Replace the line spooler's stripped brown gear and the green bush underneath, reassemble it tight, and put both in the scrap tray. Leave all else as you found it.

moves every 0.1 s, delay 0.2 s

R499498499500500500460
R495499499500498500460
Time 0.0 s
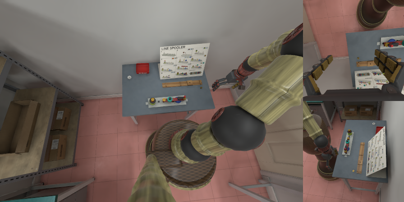C569 R628696348500600499400500495132e583547297

R489501498501496500460
R478503498501490500500
R467505498501483500460
R457508497500475500460
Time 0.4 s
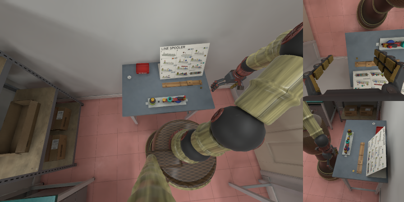C569 R625697348500600500400500491127e582547296

R451509497500468500460
R447510497500463500460
R446510498500460500460
R446511497500458501460
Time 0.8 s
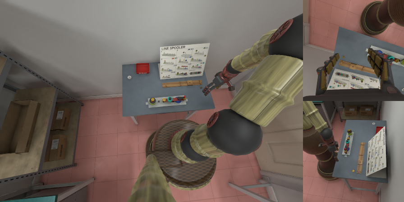C569 R606701348500600500413500451093e575546297

R447510497501458501460
R447512496501460501468
R447514496500462501500
R452516497500466501500
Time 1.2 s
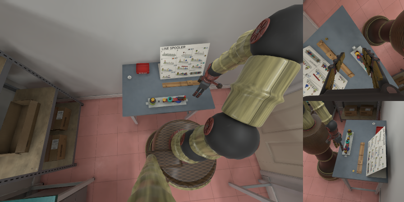C569 R584706347501600500457500410056e565545299

R458517498500473501500
R466516498500481501500
R474514498501489501500
R481510499501496502500
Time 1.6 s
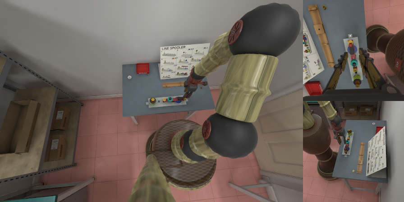C569 R564713346501600499502499400038e557548304

R488506499500499502500
R494502499500500501500
hold
hold
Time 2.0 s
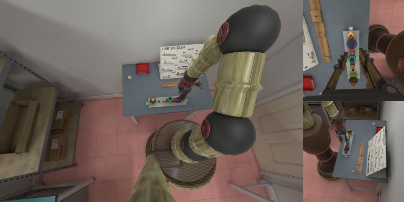C569 R557718346500600500509500400038e552551308

hold
hold
hold
R501498499
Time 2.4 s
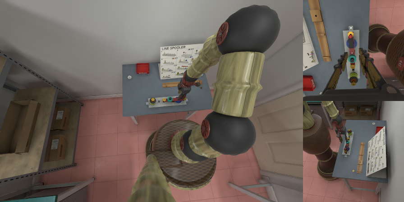C569 R556718346500600500509500400038e552551308

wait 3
R504501501
R508505502
R511512504
R513519505
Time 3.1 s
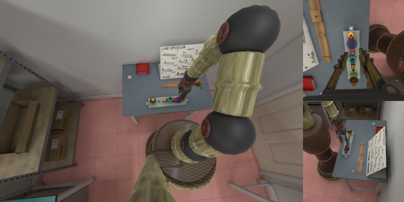C569 R558718347500600500509500400038e553551308

R510525504
R506527501
R502524499
R500518498
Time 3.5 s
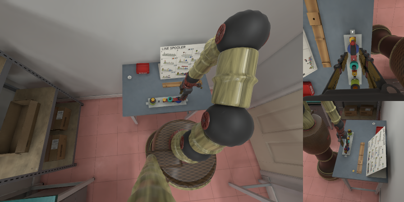C569 R562728349499600499509499400038e556558315

R500511499
R500507498
hold
R500500499
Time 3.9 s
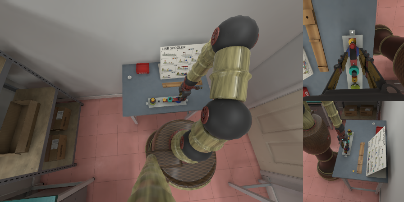C569 R562735348500600500509500400038e557565321

hold
R500498499500500500479
hold
hold
hold
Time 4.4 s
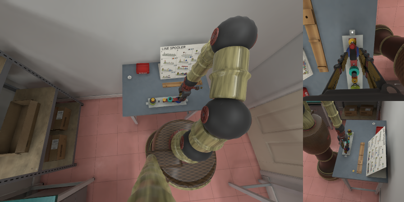C569 R562736348500600500509500400038e557566322

hold
hold
hold
hold
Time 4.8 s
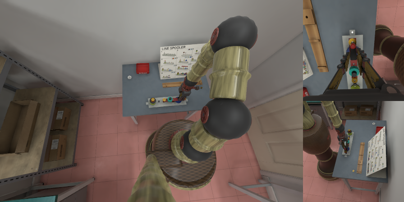C569 R562736348500600500509500400024e557566322

hold
R500499499500500500490
hold
hold
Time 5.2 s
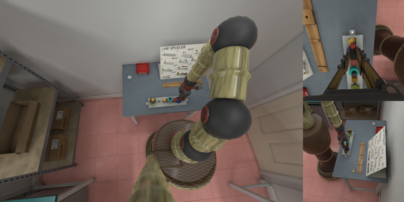C569 R562736348500600500509500400023e557566322

hold
hold
hold
hold
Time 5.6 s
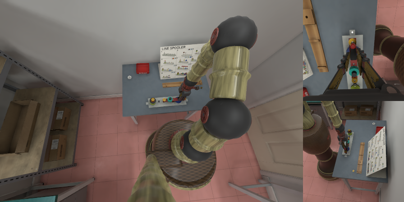C569 R562736348500600500509500400023e557566322

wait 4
R500497498
R500494498
R500492498
R500492498
R500492498
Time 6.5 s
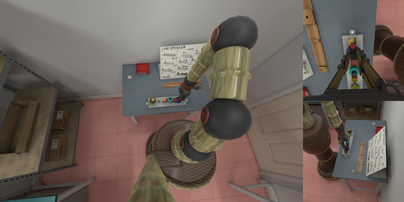C569 R562735348500600500509500400022e557565321

R500492498
R500492498
R501491500
R501493500
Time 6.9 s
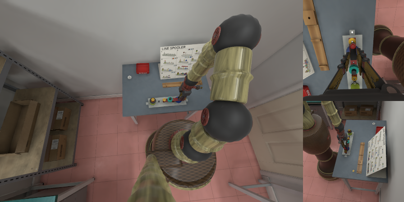C569 R562733347500600500509500400022e557563319

R500494500
hold
hold
R501498499
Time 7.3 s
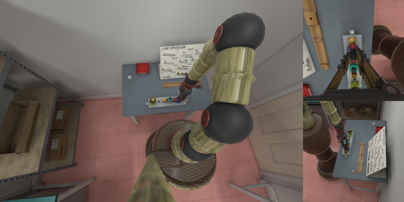C569 R562730348500600500509500400022e557561318

R501498499
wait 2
R503495502
R506491505
R511493510
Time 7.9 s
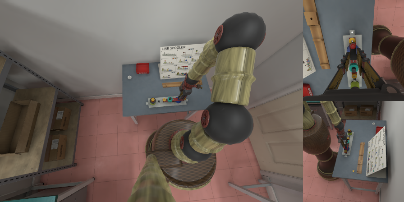C569 R562730348500600500509500400022e557560317

R516497514
R520501519
R524503522
R529504527
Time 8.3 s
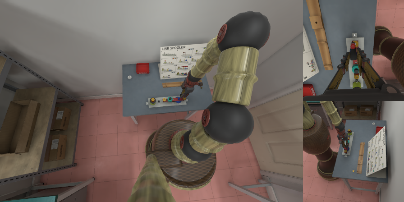C569 R566728353500600500509500400022e559560318

R534505532
R536505534501500499500
R536506534
R536505534
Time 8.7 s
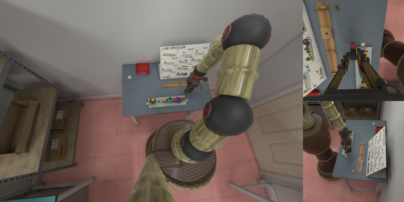C569 R578730364499600499509499400022e567565323

R535505534
R534505533
R532505531
R527505527
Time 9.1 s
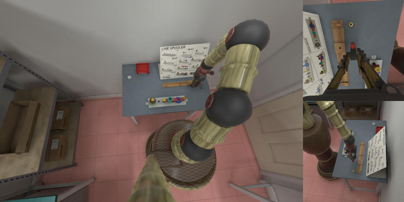C569 R594733379499600499509499400022e575574329

R522506522
R516513516
R511520511
R506523505
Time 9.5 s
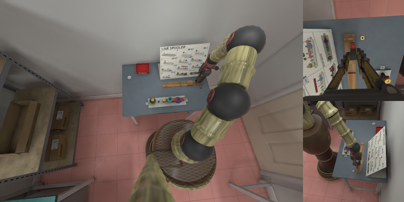C569 R606737391499600499509499400022e581582334

R502521501
R499515499
R498509499
R499503499
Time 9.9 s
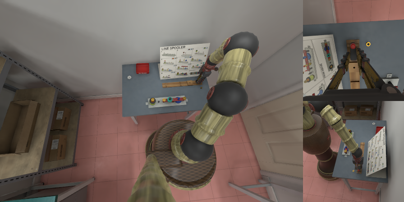C569 R610747394500600500509500400022e584592338

R499500498500500500515
hold
R499498499
hold
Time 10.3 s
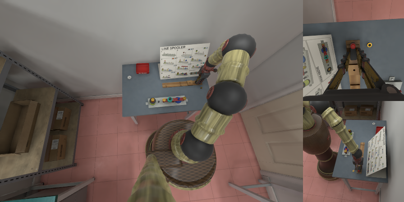C569 R610749395500600500509500400022e584594339

hold
hold
hold
hold
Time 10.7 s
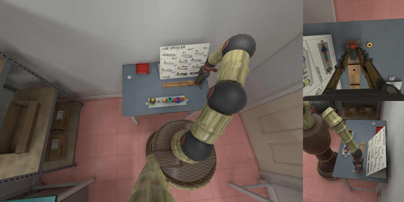C569 R610749395500600500509500400038e584594339

hold
hold
R498497499
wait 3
R500492499
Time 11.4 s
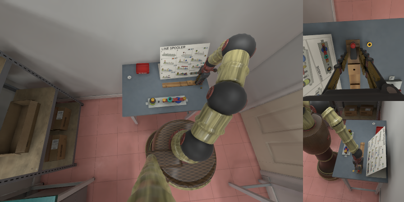C569 R609749395500600500509500400038e584594339

R500484499500500500496
R499473499
R498467498
R497465497
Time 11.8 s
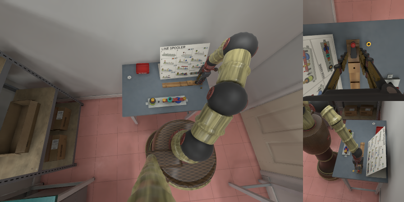C569 R609745394500600500509500400038e584591338

R494468495
R486477491
R479485485
R471493478
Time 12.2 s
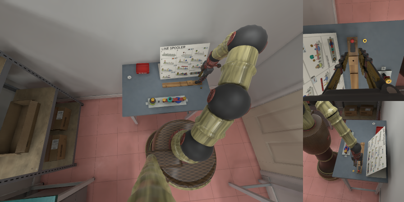C569 R608732393500600500509500400034e581581334

R466496475
R461497471
R457498469
R456498468
